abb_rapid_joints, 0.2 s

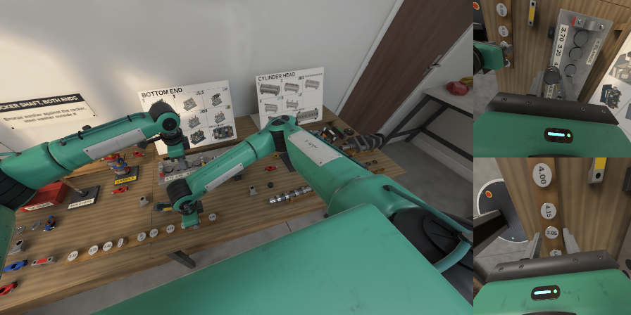R joints 75 10 -106 109 -111 78 15, 394 56 844, 0 1 -100, 100 -3 0, 45. L joints 81 24 -86 98 82 -92 -18, 569 45 994, 0 0 -100, 100 -2 0, 34. Torso joints 690. Base. Camera 130 -25 1477, 62 -22 -76, -33 -94 0
T_ROB_R: MoveAbsJ [74.6,10.1,-105.9,108.5,-111.0,77.6,14.5], vmax, fine, tool0;
T_ROB_R: g_MoveTo 45.0;
T_ROB_L: MoveAbsJ [81.5,23.8,-85.7,97.6,82.3,-91.9,-17.9], vmax, fine, tool0;
T_ROB_L: g_MoveTo 34.0;
Set_torso [689.6];
Set_base [0.0,0.0,0.0];

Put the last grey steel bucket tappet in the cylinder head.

T_ROB_L: MoveAbsJ [81.6,16.4,-85.4,90.4,81.7,-92.0,-17.8], vmax, fine, tool0;
T_ROB_L: g_MoveTo 22.0;
Set_base [0.0,-0.2,0.0];
